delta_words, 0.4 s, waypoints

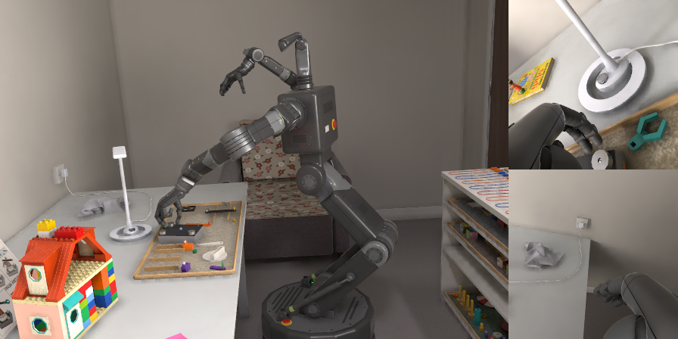R -122 218 2477, -12 91 -40, -96 0 29, 96, tips 15 -12 123, 21 106 124, 4 106 125, -13 107 122, -28 104 102. L -367 637 1808, 0 100 -1, 99 0 17, 35, tips 15 -22 124, 24 -72 126, 6 -72 125, -10 -40 66, -22 -39 59. Base. Camera 696, -2 24 97, 100 7 0

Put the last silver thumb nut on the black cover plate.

R right 0 L right 9 up 45 away 14 cw 8 close 5t500496499i499503499m500503499r500500500l500500500 B500500500
